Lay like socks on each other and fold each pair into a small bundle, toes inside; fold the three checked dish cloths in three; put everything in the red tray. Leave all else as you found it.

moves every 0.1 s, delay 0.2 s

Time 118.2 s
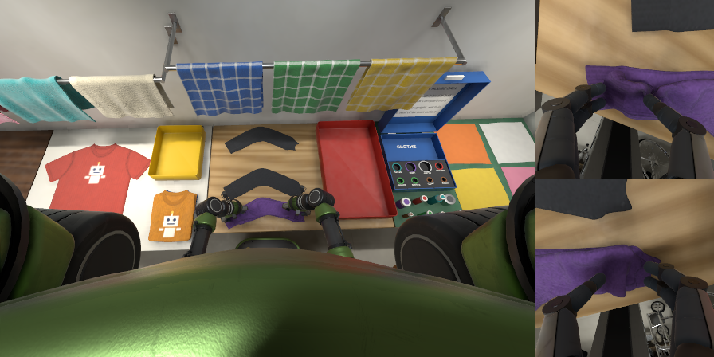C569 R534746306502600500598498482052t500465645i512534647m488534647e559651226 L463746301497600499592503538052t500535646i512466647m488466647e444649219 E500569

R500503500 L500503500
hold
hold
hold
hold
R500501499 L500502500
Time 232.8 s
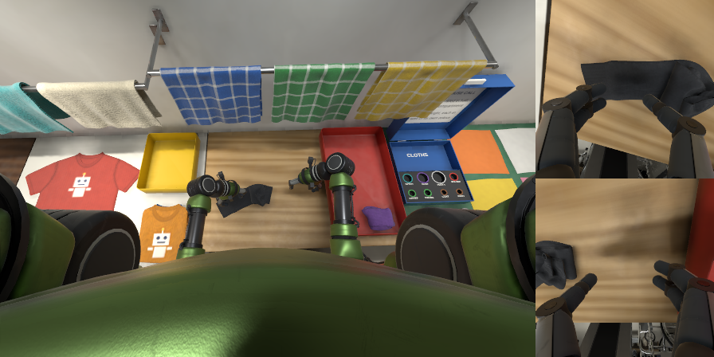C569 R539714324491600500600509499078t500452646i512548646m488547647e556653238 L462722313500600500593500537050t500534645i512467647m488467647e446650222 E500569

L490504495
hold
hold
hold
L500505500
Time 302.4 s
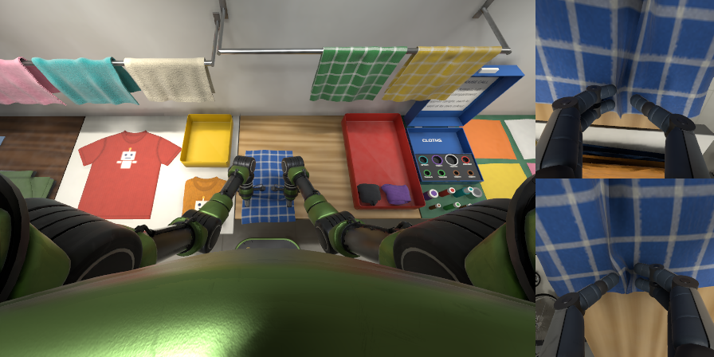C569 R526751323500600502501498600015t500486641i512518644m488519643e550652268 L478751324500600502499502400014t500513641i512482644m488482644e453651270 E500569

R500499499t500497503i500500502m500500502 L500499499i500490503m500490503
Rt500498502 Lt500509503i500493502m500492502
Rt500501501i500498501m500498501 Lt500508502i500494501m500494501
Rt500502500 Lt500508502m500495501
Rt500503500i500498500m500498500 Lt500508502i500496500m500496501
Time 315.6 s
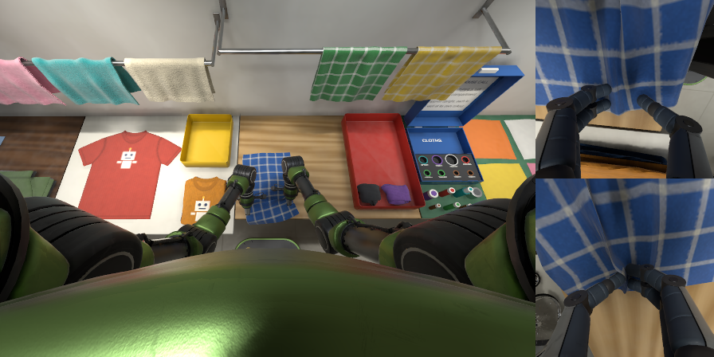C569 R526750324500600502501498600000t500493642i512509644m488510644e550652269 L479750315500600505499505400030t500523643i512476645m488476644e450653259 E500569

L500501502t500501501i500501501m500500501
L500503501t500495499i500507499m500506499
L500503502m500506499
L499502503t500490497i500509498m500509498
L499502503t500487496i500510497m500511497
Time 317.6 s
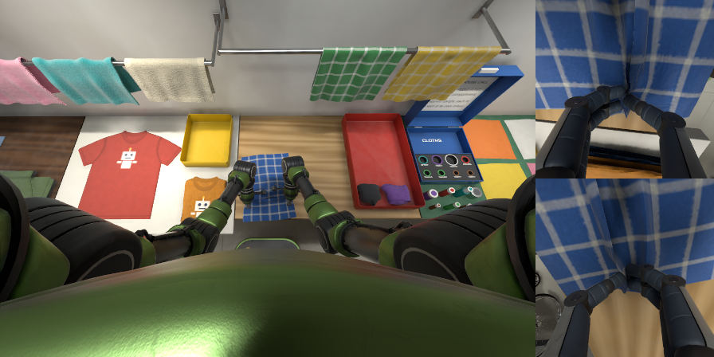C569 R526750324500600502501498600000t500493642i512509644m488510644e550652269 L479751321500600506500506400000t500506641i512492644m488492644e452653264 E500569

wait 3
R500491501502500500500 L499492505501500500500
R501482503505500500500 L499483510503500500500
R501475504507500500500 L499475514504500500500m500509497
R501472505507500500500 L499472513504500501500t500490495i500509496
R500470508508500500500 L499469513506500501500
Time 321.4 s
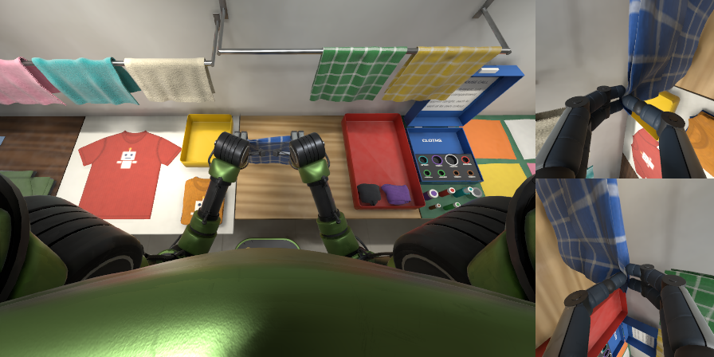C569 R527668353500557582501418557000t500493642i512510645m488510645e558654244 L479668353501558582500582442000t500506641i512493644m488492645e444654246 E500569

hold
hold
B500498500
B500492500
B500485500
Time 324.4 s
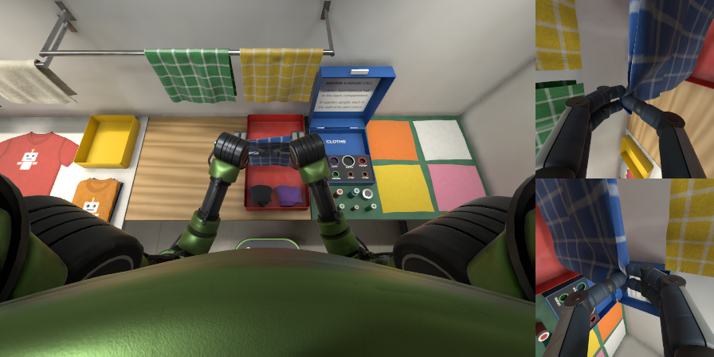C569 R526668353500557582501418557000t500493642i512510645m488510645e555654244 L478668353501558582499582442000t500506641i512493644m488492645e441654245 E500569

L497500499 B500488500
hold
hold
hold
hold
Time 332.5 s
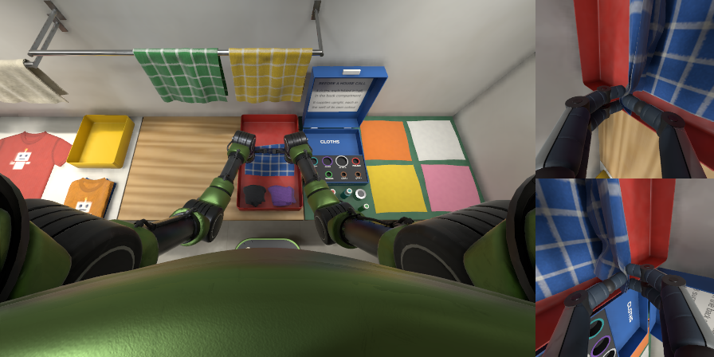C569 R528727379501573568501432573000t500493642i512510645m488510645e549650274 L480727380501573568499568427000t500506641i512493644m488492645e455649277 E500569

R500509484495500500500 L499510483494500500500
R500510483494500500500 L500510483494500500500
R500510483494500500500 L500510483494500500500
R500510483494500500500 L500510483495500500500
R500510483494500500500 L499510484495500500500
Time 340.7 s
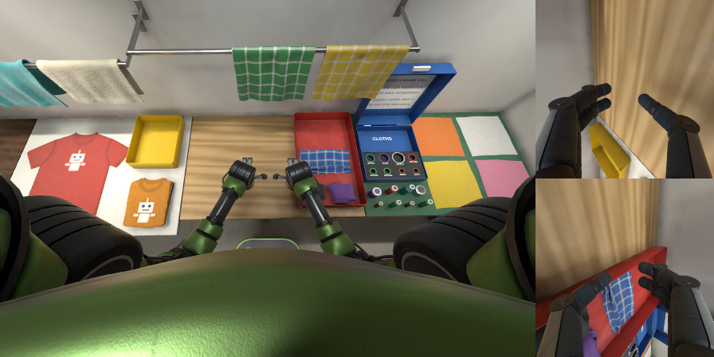C569 R528719350501566576501424566037t500472646i512527647m488526647e559654241 L480719351500566575499575434037t500527646i512473647m488474647e443654243 E500569

R503481518522500500500 L503482518522500500500
R503482518522500500500 L502482517522500500500
R503481518522499500500 L502481517522500500500
R502481518522500500500 L501480517522500500500
R501481517522500500500 L501480517522500500500
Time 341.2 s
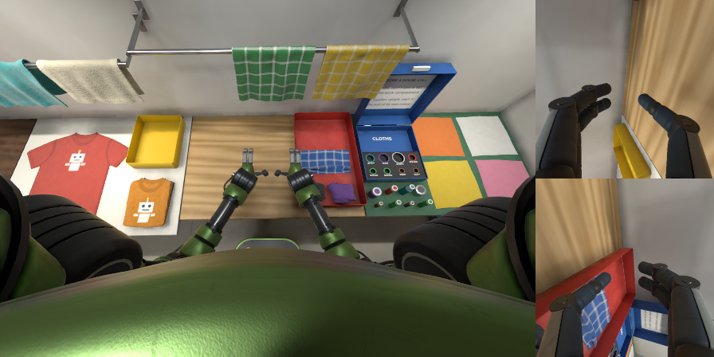C569 R529710359500538593500407538037t500472646i512527647m488526647e561653236 L481710359500538592500592462037t500527646i512473647m488474647e441653240 E500569

R500480516522500500500 L500480517522500500500
R500480516522500500500 L500480516522500500500
R500480517522500500500 L500480516522500500500
R500480517522500500500 L500480517522500500500
R500480517522500500500 L500480517522500500500
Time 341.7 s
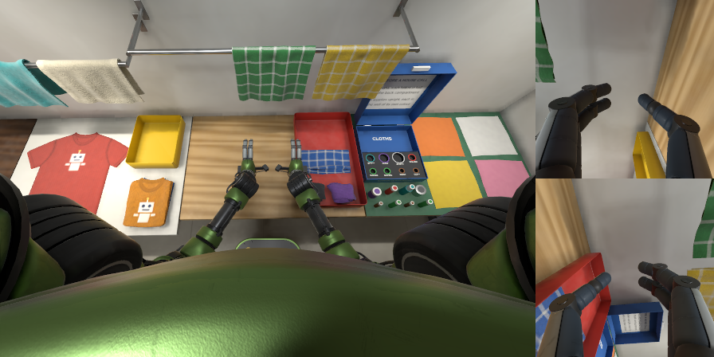C569 R530701367500506600500400506037t500472646i512527647m488526647e561653237 L481701367500506600500600494037t500527646i512473647m488474647e441654241 E500569

R500480516521500500500 L500481517522500500500
R499481515520500500500 L500481515521500500500
R499482514519500500500 L500482513519500500500
R499483513519500500500 L500482513519500500500
R500482513520500500500 L500482513519500501500
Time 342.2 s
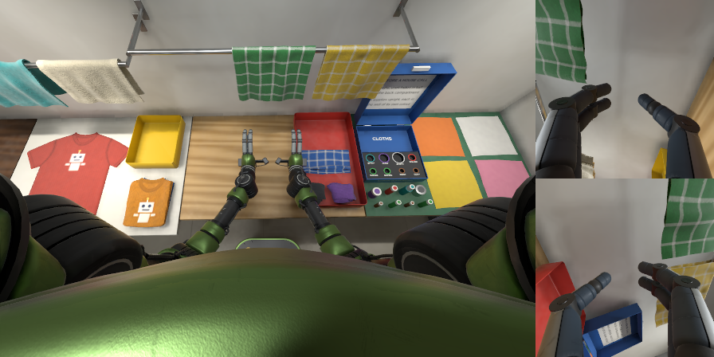C569 R530692375500475597500403475037t500472646i512527647m488526647e558654243 L481692375500474597500597526037t500527646i512473647m488474647e445654247 E500569

R500481513520500500500 L500482514520500501500
R499480515521499500500 L500480514521500500500
R499479515522499500500 L501479515522500500500
R498479516522499500500 L501479516522500500500
R498481513519499501500 L502481513519501500500
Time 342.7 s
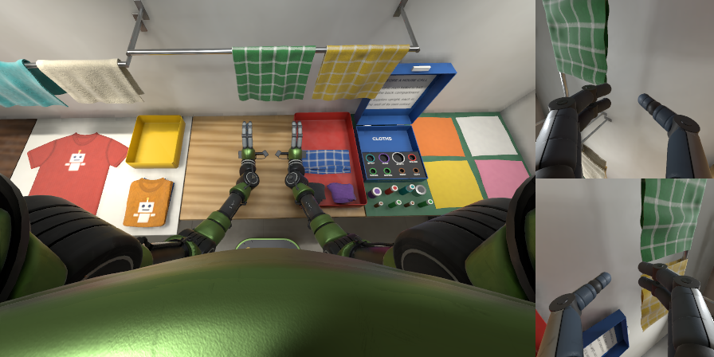C569 R530684381500448585499415448037t500472646i512527647m488526647e554654254 L481684381500448585499585552037t500527646i512473647m488474647e450653258 E500569

R498488507512499501500
R499494501
L500497498
L500498497501500500500
hold
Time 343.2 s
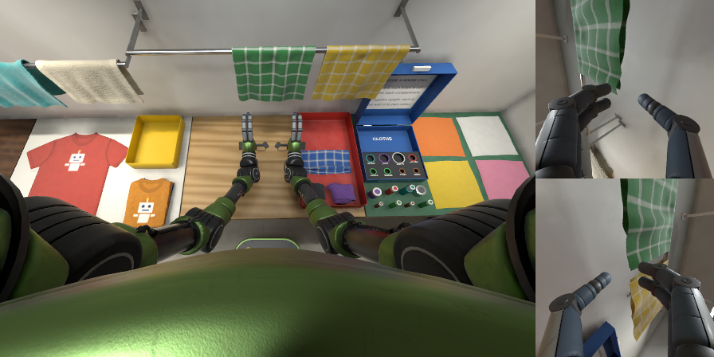C569 R530678385500430571501429430037t500472646i512527647m488526647e550652267 L481678385500430571500571570037t500527646i512473647m488474647e455651270 E500569

hold
hold
hold
R500499499 L499499499
L499498498
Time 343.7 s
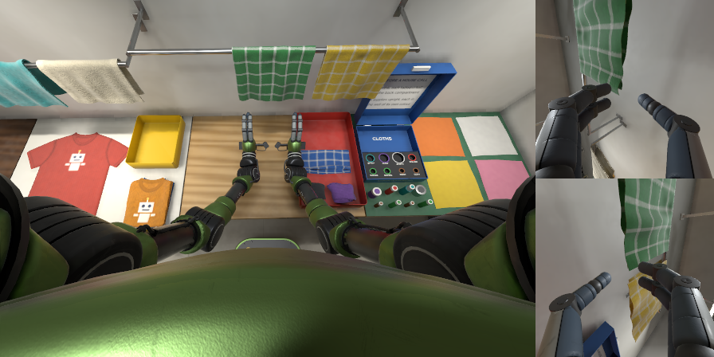C569 R530677386500429571501429429037t500472646i512527647m488526647e550652268 L482677386500429571500571571037t500527646i512473647m488474647e455651271 E500569

hold
hold
hold
R500490506 L499491504
R500481513 L498482509
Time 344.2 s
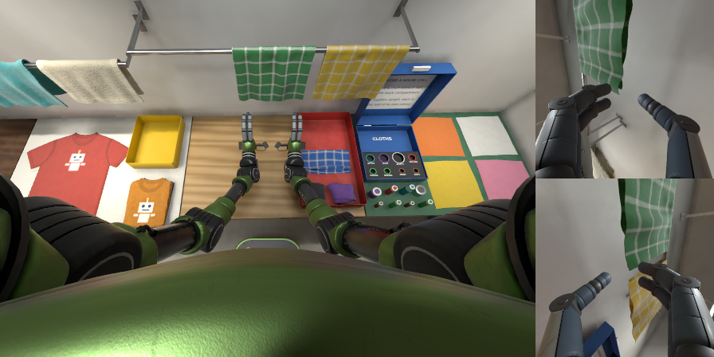C569 R530677386500429571501429429037t500472646i512527647m488526647e550652268 L481677385500429571500571571037t500527646i512473647m488474647e455651271 E500569

R500473518 L497475513
R500473518500500499500 L497474513
R500474514 L498475510
R500476509 L499476506
R500480503 L499480502
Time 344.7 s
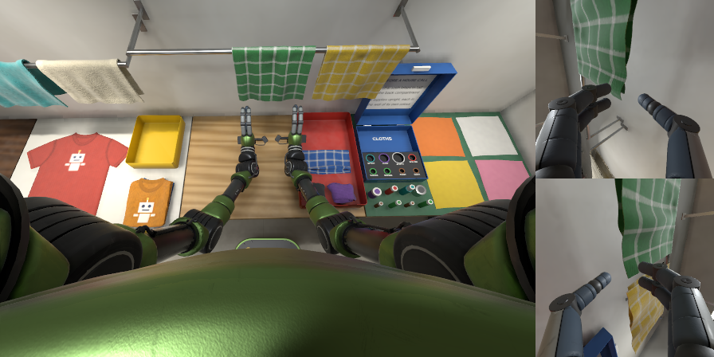C569 R530670391500429571500429429037t500472646i512527647m488526647e550652268 L481670389500429571500571571037t500527646i512473647m488474647e454651269 E500569

R500484500 L500484500
R500487499 L500487499
R500489499 L500488499
R500489497 L500488498
R500489495 L500488497
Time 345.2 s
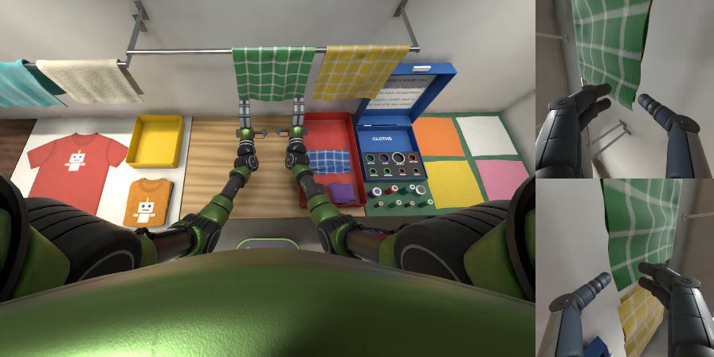C569 R530662394499430571500429430037t500472646i512527647m488526647e551652266 L480662391500429571500571571037t500527646i512473647m488474647e453652266 E500569

R500486494 L500487497
R500484494 L500486497
R500488496 L500488497
hold
hold
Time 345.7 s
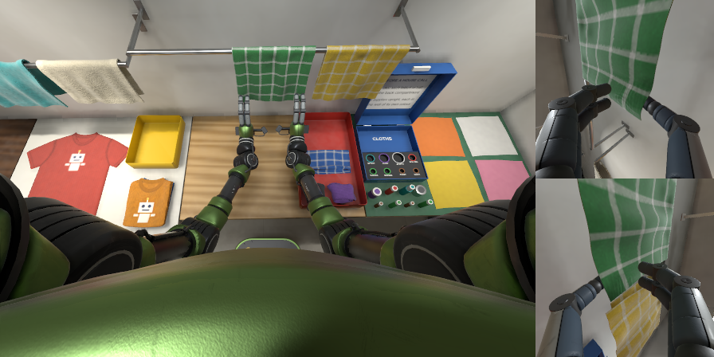C569 R530657392499430571500429430037t500472646i512527647m488526647e552653262 L480657391500429571500571571037t500527646i512473647m488474647e452653264 E500569

hold
hold
L500499499
hold
hold
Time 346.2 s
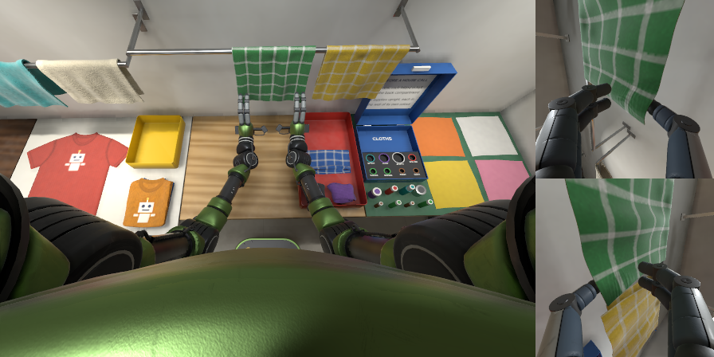C569 R530656392499430571500429430037t500472646i512527647m488526647e552653261 L480656391500429571500571571037t500527646i512473647m488474647e451653263 E500569

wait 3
R500500499t500503499i500497499m500498499 L500500500t500497500i500502500m500502500
Rt500508498i500493498m500494498 L500501500t500492498i500506499m500506499
R500501499t500501500i500498500m500499500 L500501500t500495500i500505500m500505500
R500501500t500505499i500496499m500495499 L499502500t500497499i500503499m500503499
R500502500t500501501i500498501m500499501 L500502500t500492498i500506499m500506499
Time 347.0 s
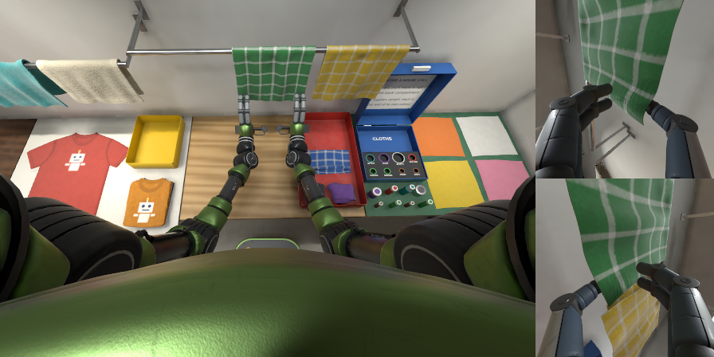C569 R530656392499429571500429429029t500477644i512523646m488523646e552653262 L480656391500429571500571571029t500523645i512476646m488477646e451653263 E500569

R500502500t500503501i500496501m500496501 L500502500t500496500i500504500m500504500
R500502499501501501500t500503501i500496501m500497501 L500501500i500503501
R500501499t500504500i500495500m500495500 L500501500t500499502i500503501m500503501
R499501499t500505500i500494500m500494500 L500501500t500497501i500504501m500504501
R500502500t500505500i500494500m500495500 L500501500500500499500t500496500i500505500m500504500
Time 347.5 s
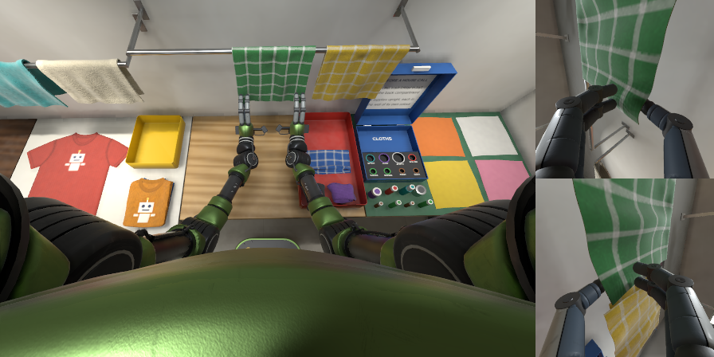C569 R530657392500429570500430429023t500480646i512519647m488520647e552653262 L480657391500429571500571571019t500518645i512481646m488482646e452652264 E500569

R500502500t500505500i500494500m500495500 L500501500t500495500i500505500m500505500
Rt500505500i500494500m500495500 L500502500t500496499i500503499m500503499
R500501500t500505500i500494500m500495500 L500502501t500490496i500508497m500509497
R500501500t500505500i500494500m500495500 Lt500483492i500514495m500514495
Rt500505500i500494500m500494500 L499500500t500484492i500514495m500513495
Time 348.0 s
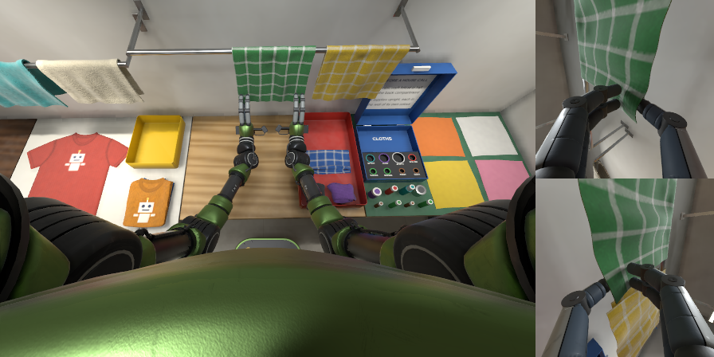C569 R530658393500429570500430429007t500487645i512511647m488512647e552653264 L480658392499429571500571571007t500512645i512487646m488487646e452652265 E500569

Rt500505500i500494500m500494500 Lt500488494m500510496
Rt500505500i500494500m500494500 Lm500510496
Rt500506499i500494499m500493499 Li500509496
Rt500505498i500495498m500495498
Rt500513494i500488494m500489495
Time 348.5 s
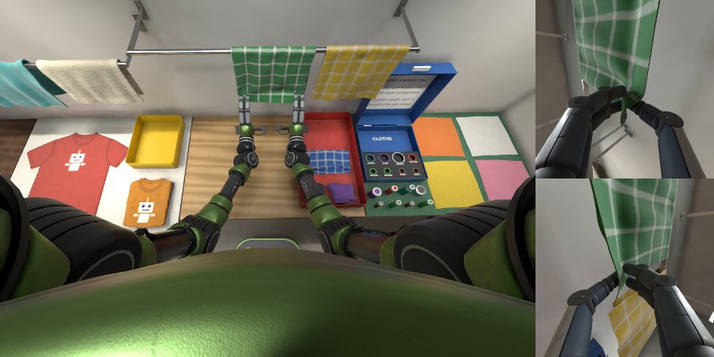C569 R530658393500429570500430429000t500490647i512506649m488508648e552652264 L480659392500429571500571571000t500505642i512494645m488494644e452652266 E500569

Rt500520490i500483491m500484492
Rt500523488i500480490m500481491
hold
hold
Ri500482491
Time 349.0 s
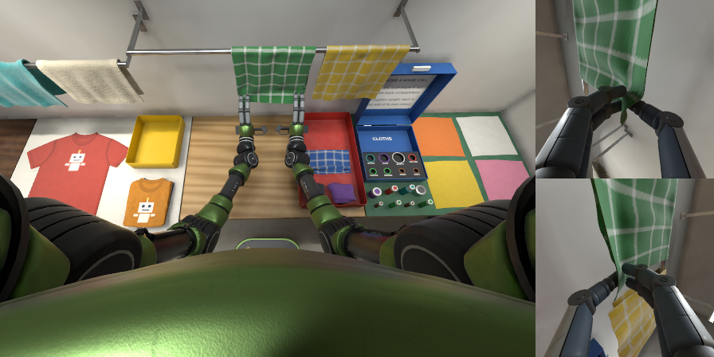C569 R530658393500429570500430429000t500493646i512504648m488505647e552652264 L480659392500429571500571571000t500505642i512494644m488494644e452652266 E500569

R500499498
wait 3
R495504487494500500500 L494504487494500500500
R489509475487500500500 L489509476487500500500
R485513464482499500500 L485513466482500501500
R483512461481499500500 L485512463482500500500
R486514466482499499500 L487514466483500500500
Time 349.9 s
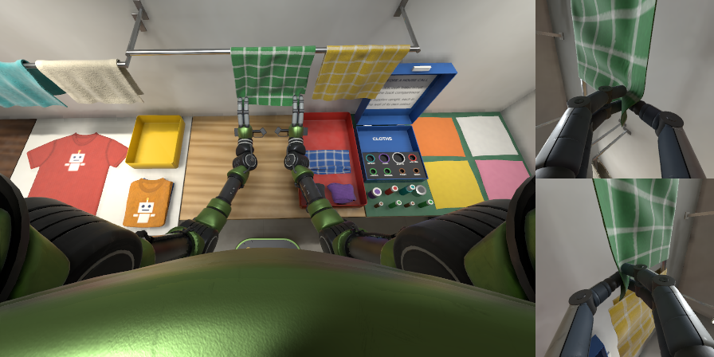C569 R529660389501433575500425433000t500493646i512504648m488504647e553653258 L478660389499434575500575566000t500505642i512494644m488494644e450653259 E500569

R488518472483500499500 L489517472483500500500
R490521477483500500500 L491519477483500500500t500488495
R491522478483500500500 L492520478483500500500
R491520476483499500500 L492520476484500500500i500510496
R491518476485499500500 L492519476485500500500t500488494m500511495
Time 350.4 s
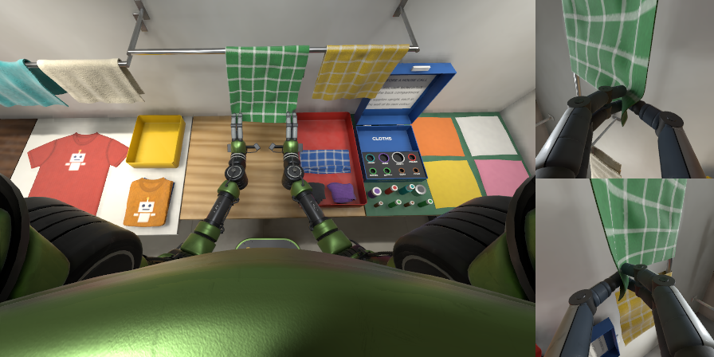C569 R523667377500455590500410455000t500493646i512504648m488504647e559654244 L473668377500456590500590544000t500505642i512494645m488494645e443654242 E500569

R494512482489500500500 L494512482489500500500i500511495
R497506491
hold
R500501500 L500501500
hold
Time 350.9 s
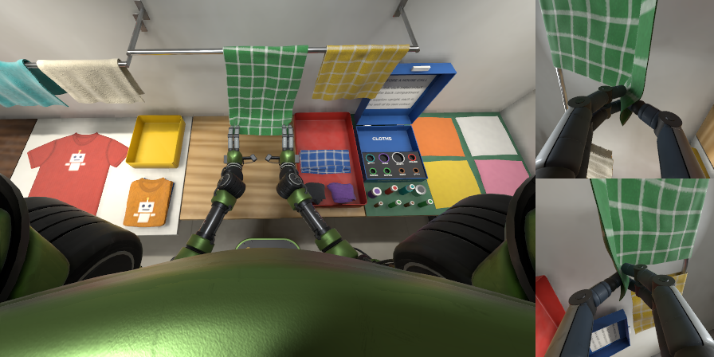C569 R520675369500474597500403474000t500494646i512504648m488504647e562653239 L470675369500474597500597526000t500504642i512494645m488493645e439652233 E500569

hold
hold
hold
hold
hold
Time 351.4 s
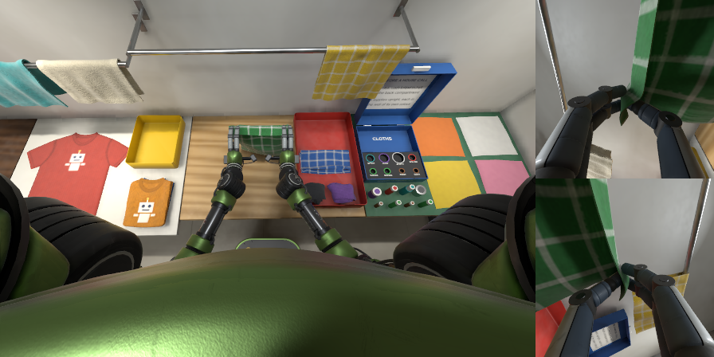C569 R520675369500474597500403474000t500494646i512504648m488504647e562653238 L470675369500474597500597526000t500504642i512494645m488493645e439652232 E500569

L500499500
hold
R500499499
hold
hold
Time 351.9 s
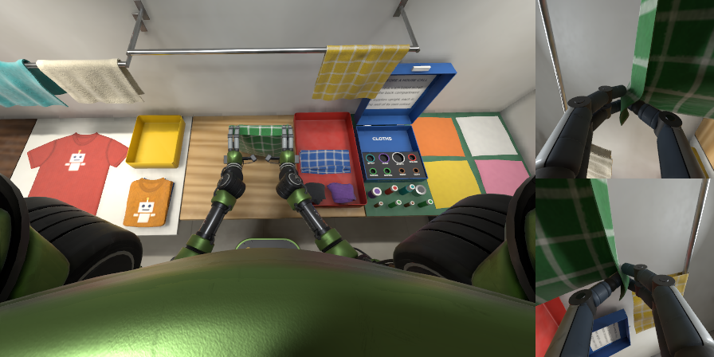C569 R520675369500474597500403474000t500494646i512504648m488504647e562653238 L470675369500474597500597526000t500504642i512494645m488493645e439652233 E500569

hold
hold
hold
hold
hold
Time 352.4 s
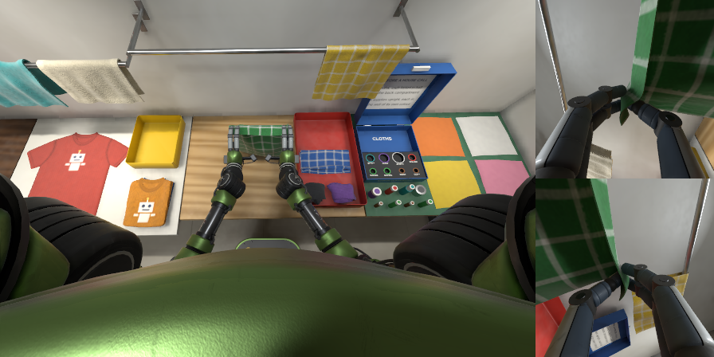C569 R520675369500474597500403474000t500494646i512504648m488504647e562653238 L470675369500474597500597526000t500504642i512494645m488493645e439652233 E500569

hold
hold
hold
hold
hold
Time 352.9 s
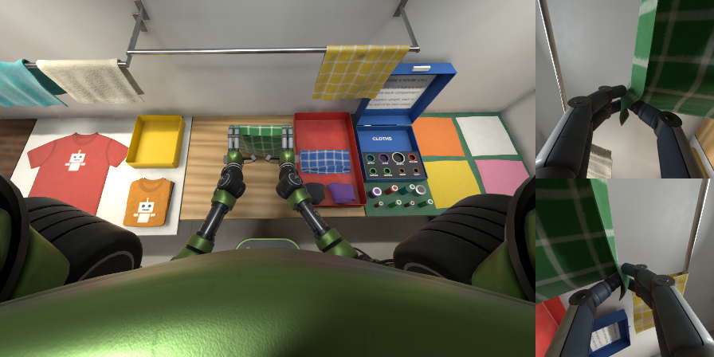C569 R520675369500474597500403474000t500494646i512504648m488504647e562653238 L470675369500474597500597526000t500504642i512494645m488493645e439652233 E500569

hold
hold
hold
R500508488494499500500 L500508488495501500500
R500517478489499500500 L500517478489501500500
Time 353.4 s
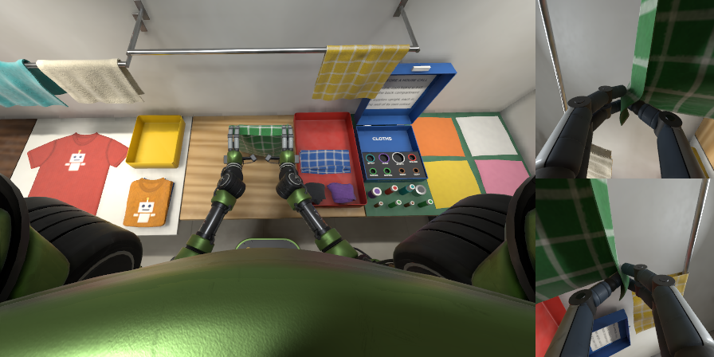C569 R520675369500474597500403474000t500494646i512504648m488504647e562653238 L470675369500474597500597526000t500504642i512494645m488493645e439652233 E500569

R501524469484500500500 L501524469484500500500
R501525467483500500500 L501525467483500499500
R500525467483500500500 L501526467483500499500
R500526469483500500500 L500526468483500500500
R500526469483500500500 L500526469482500500500
